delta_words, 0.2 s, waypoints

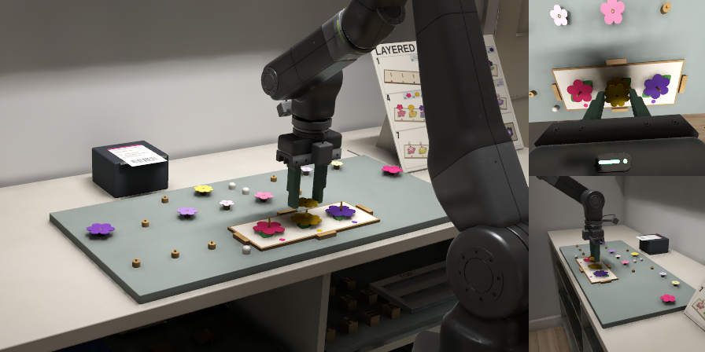R 101 528 1362, -1 100 0, 81 0 59, 45. Base. Camera 597, 2 34 94, 100 -5 0

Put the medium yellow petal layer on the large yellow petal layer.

R right 2 down 2 tipaway 0 close 3 B500500500
